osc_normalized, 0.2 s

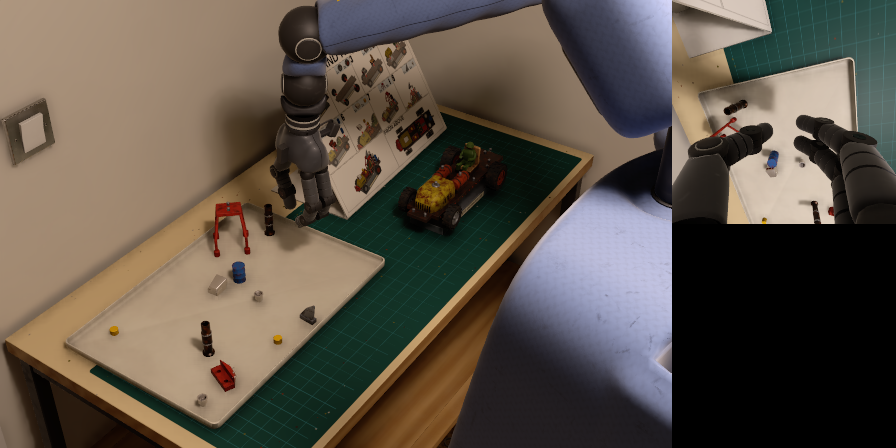R 877 -187 128, 9 1 -100, -100 -3 -9, 28, tips 0 -26 176, 15 25 178, -15 24 178. Base. Camera -299 648 1151, 63 -50 -59, -62 -78 -1

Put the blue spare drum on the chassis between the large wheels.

[0.071, 0.290, -0.081, -0.014, 0.065, -0.048, 0.63, 0.000, 0.000, 0.000, 0.000, 0.000, 0.000, 0.000, 0.000, 0.000, 0.000, 0.000, 0.000]
